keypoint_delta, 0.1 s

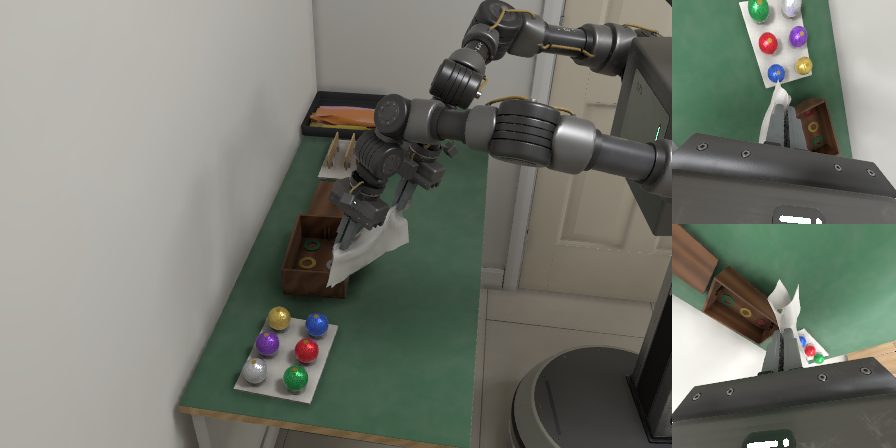R 105 893 1232, -36 93 -8, 71 21 -68, 3. L -18 894 1105, -36 93 -9, -71 -21 67, 3. Base. Camera 1120, -2 61 79, 100 4 0

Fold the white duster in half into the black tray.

R500500500497499503503501497 L500500500503501497497499503 B501500499
